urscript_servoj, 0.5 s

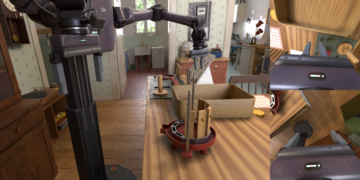R joints -18 122 15 122 -68 23 135, 392 -349 337, 0 0 -100, 0 -100 0, 110. L joints 109 69 -128 76 -68 10 -140, 492 521 219, 7 1 -100, -84 -55 -6, 28. Torso joints 924. Base. Camera 744 -627 447, -53 79 -31, 84 54 -6
servoj([-0.3098, 2.1349, 0.2590, 2.1214, -1.1907, 0.3964, 2.3617]) # right
rq_move(0) # right
servoj([1.8999, 1.1981, -2.2265, 1.3215, -1.1872, 0.1802, -2.4354]) # left
rq_move(190) # left
set_torso([0.924])
set_base([0.000, 0.000, 0.0000])

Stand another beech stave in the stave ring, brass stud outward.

servoj([-0.3111, 2.1357, 0.2592, 2.1201, -1.1903, 0.3966, 2.3611]) # right
servoj([1.8165, 1.1589, -2.3385, 0.8986, -1.1868, 0.4055, -2.9943]) # left
set_base([0.000, 0.000, -0.0003])
